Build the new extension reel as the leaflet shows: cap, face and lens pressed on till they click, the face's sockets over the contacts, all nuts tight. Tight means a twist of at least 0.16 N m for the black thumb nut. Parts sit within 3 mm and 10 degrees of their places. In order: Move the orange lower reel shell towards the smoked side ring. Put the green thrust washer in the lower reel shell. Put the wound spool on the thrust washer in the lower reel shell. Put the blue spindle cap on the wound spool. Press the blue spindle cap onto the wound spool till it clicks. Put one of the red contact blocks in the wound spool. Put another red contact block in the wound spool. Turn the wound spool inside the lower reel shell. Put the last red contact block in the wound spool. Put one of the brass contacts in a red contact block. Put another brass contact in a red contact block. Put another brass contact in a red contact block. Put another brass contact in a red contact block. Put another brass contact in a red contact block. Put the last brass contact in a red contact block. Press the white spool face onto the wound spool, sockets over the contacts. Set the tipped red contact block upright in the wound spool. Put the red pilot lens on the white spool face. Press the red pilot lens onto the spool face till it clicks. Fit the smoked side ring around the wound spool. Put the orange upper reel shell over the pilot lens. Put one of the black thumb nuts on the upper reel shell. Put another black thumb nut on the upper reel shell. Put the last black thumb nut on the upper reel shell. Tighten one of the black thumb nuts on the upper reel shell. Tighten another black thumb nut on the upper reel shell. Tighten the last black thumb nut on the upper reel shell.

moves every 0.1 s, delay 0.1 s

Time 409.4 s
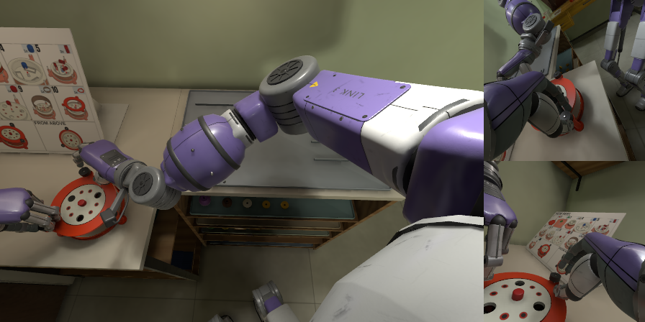C560 R412612308434574513448442563031t515524624i524570626m507570625r490540566e520562314 L396615277502600501400503491014t515468624i524440624m507438625r490457556e383536216 E471560

L501501502499559501500e514502552
L501500502499559501500
L500500502499559501500e515493540
L500501502500559501500
L500500502500558501500e510489524
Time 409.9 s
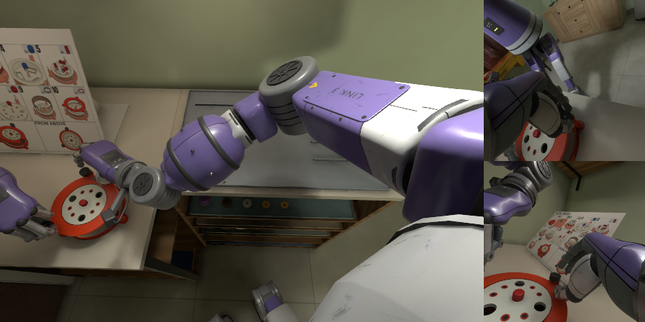C560 R412612308434574513448442563031t515524624i524570626m507570625r490540566e520562314 L396615277503600499441503581014t516468624i524440625m507438626r490457556e390536237 E471560

Rt496485501 L500500502500543501500
Rt496485502 L500500502500521502500
L499500501
Rt497485502
Rt497485501 Lt498490497
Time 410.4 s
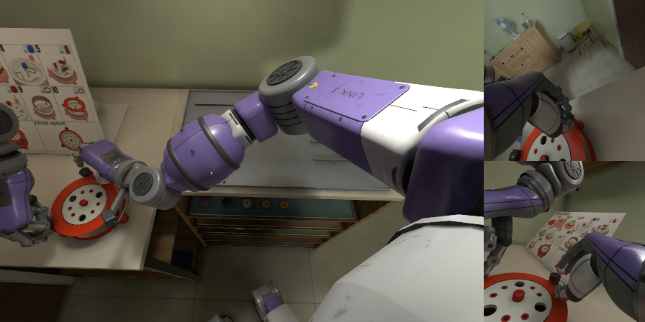C560 R412612308434574513448442563030t514525624i524570626m507570625r490540566e520562314 L397615277501600498486502599014t516468624i524440625m507437626r490457556e391534240 E471560

L499500501500504500500t499495499i500502500m500503499
L499500501500509500500t500501500i500499500m500499500
L499499501500493500500t500501500i500499500
Rt497484501 L499499501500465501500t500502500i500498500m500499500e497504493
L498499500500445500500t500502500i500498500m500498500
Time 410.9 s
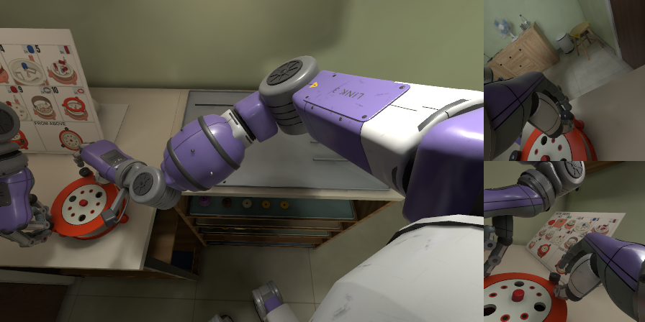C560 R412612308434574513448442563030t515525624i524570626m507570625r490540566e520562314 L396615277501600498472502596018t516469624i524438625m507435626r490457556e390534239 E471560

L498500500500439500500t500503500i500496500m500497500e489505476
L499501499500440500500m500497499
Rt497484501 L499500500500439500500i500498500r500500501
L499500499500439499500t500502500i500498500r500501505e485498453
L499500499500439499500r500503506
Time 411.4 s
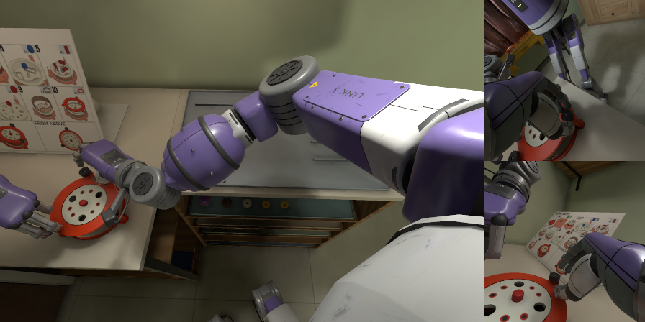C560 R412612308434574513448442563031t515525624i524570626m507570625r490540566e520562314 L396615277502600499402502521025t515472624i524433625m507431625r490458557e384536223 E471560

L499500499500438500500r500502506
L499501499500439500500r500501505e493491443
L500500499501442500500
L500500499501448500500t500501500r500500502
Rt497484500 L500500499501454500500r500500501e501486469
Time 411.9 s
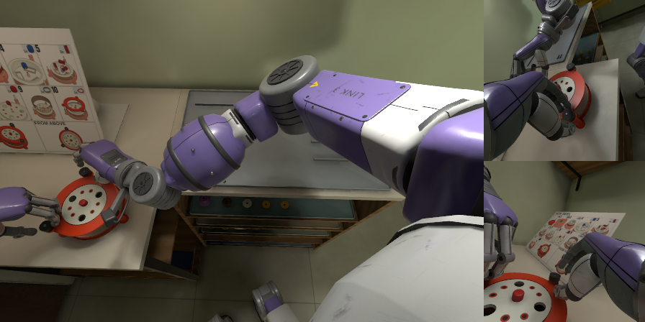C560 R412612308434574513448442563031t515525624i524570626m507570625r490540566e520562314 L396614277501600500432501426027t515474624i524432625m507431625r490460565e381531197 E471560

Rt497484500 L501500500501464500500r500500501
L501500501501472500500
L502501500500477500500e500490495
L501500500500478500500
L501499500500478499500
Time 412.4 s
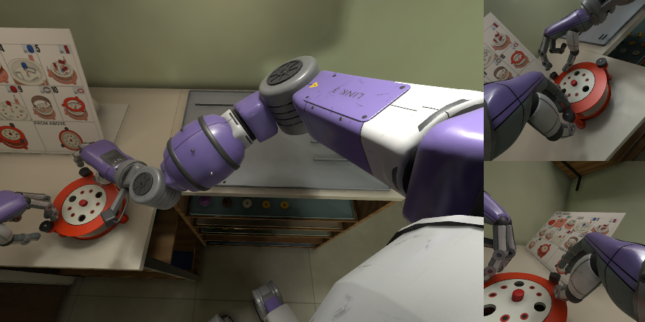C560 R412612308434574513448442563031t515524623i524570626m507570625r490540566e520562314 L396614277500600501478501403028t515474624i524432625m507431625r490460566e381526191 E471560

Rt497484502 L501501500500475499500
Rt497485502 L500501500500471500500
L499500501500469501500
L498499501501468501500
L499500501500459501500
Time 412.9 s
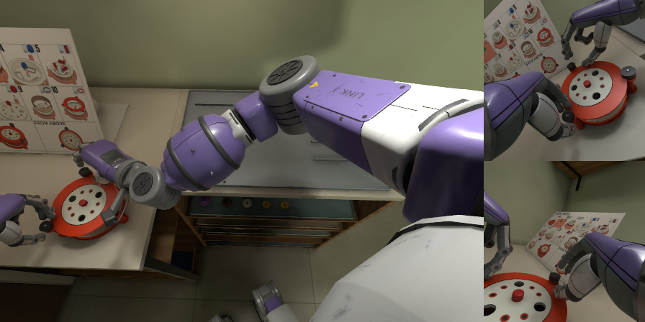C560 R412612308434574513448442563031t515525624i524570626m507570625r490540566e520562314 L397614276500600501526501404028t515474624i524432625m507431625r490460566e382531189 E471560

L500501501500448500500e498513529
L500500502500441500500
L500500503500439501500
L500501501499439501500m499501500e506519557
L500501501499438501500
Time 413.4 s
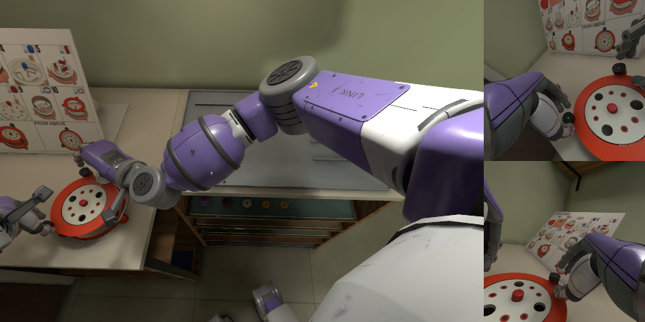C560 R412612308434574513448442563031t515524624i524570626m507570625r490540566e520562314 L396614277499600501595501470028t515474624i524432625m507431625r490460566e382540209 E471560

L500502501499439500500e513518550
L501504500498440500500
L501502500498458500500
L501501500498481500500
hold
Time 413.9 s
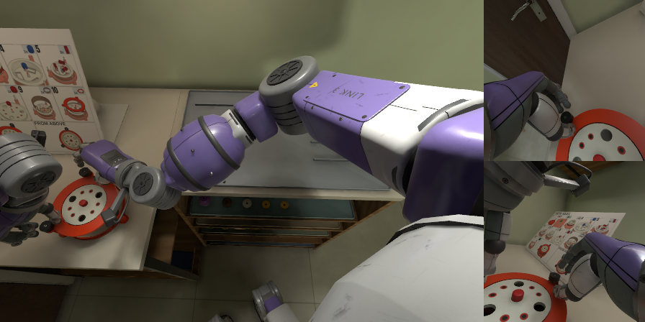C560 R412612308434574513448442563031t515525624i524570626m507570625r490540566e520562314 L397615277499600499588501547028t515475624i524432625m506432625r490460566e388547225 E471560

hold
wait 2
Lt500497500i499504500m500504500
Lm500505500
Lt500497500i500504500m500505500
Rt496484501 Lt500497500i500504500m500503500
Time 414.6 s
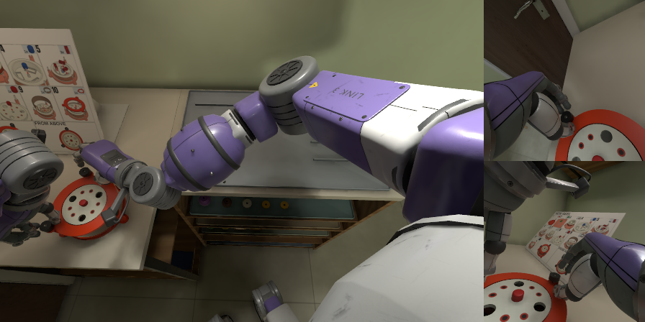C560 R412612308434574513448442563030t515525624i524570626m507570625r490540566e520562314 L397615277499600499588502547021t515472624i523436625m506436625r490460566e388547226 E471560

hold
Lt500499500i499500500
Lt500495499i500501499m500503499r500500499
Lt501491498i500503499m500505498r500500497
L499501501500508500500t501490497i500504499
L499501501500528500500t501489497i499505499m500506498r500500497
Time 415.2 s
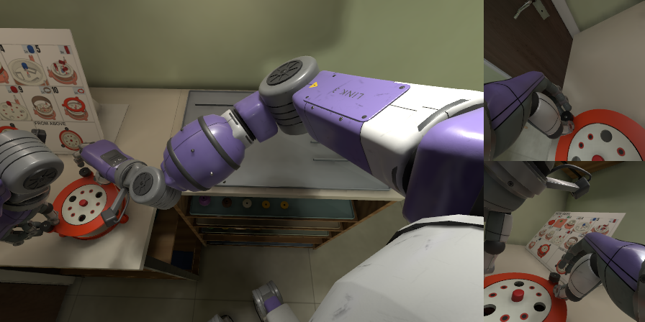C560 R412612308434574513448442563030t515525624i524570626m507570625r490540566e520562314 L397615277499600499590502544016t515470624i524439625m506439625r490460563e388547225 E471560

L499500500500546500500t501489497i499505499r500500497e488484473
L500500499500554499500t500489497i499505498m500507497
L500500499500556499500t499488497r500500497
L500501500501556499500e491481451
L500500500501556499500m500506498r500499497
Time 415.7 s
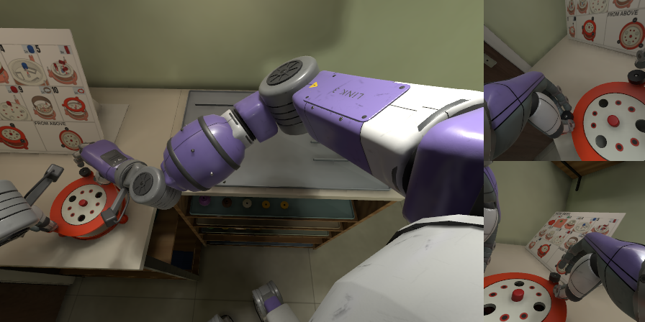C560 R412612308434574513448442563031t515525624i524570626m507570625r490540566e520562314 L397615277499600500590501457014t517469624i523439624m506440625r490460559e382539207 E471560

Rt496484500 L499500499501556499500
L499501499501555500500
L499501499501550499500i499506499r500499499
L499501499500545499500e500483486
L499501500500536499500
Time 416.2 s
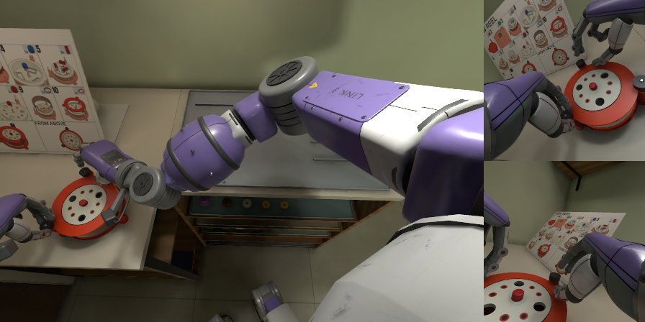C560 R412612308434574513448442563031t515524623i524570626m507570625r490540566e520563314 L397615277500600501521501402014t517468624i524439625m506439625r490458557e382531190 E471560

L499500500501528499500t498490497m500507497r500499499
Rt496485502 L499501500500522499500
L499501500500520500500
L499501501500520500500t497491497m500506497
L498501501500521500500e499495510
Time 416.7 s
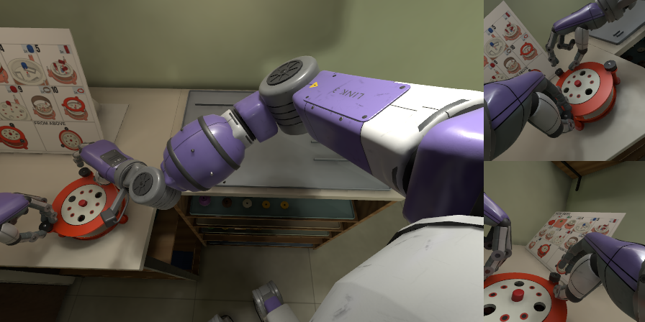C560 R412612308434574513448442563031t515524624i524570626m507570625r490540566e520562314 L397615277501600502480502402014t517469624i524439625m506440625r490457556e381524193 E471560

L498501501500522500500
L499501500500524500500t498489497m500506498e500514502
Rt496486501 L499501500500526500500e500518503
L499500500500526500500
L499500500500534500500
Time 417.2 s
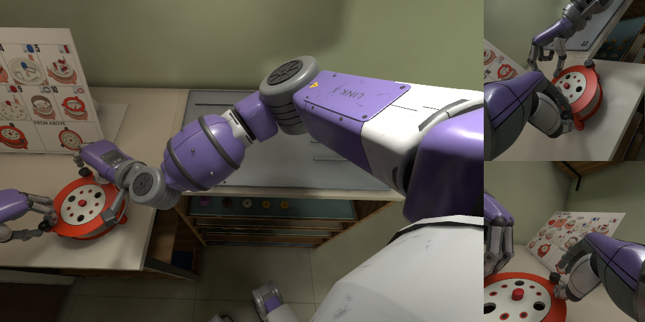C560 R412612308434574513448442563030t515525624i524570626m507570625r490540566e520562314 L396615277501600501442502419014t516469624i524439625m506440625r490457556e381529195 E471560

L499501501500546500500
L500501501500555499500t497490497
L500501501499556499500
L500501501499557500500t497491497i499505498m500505498e508507554
L500501501500557501500
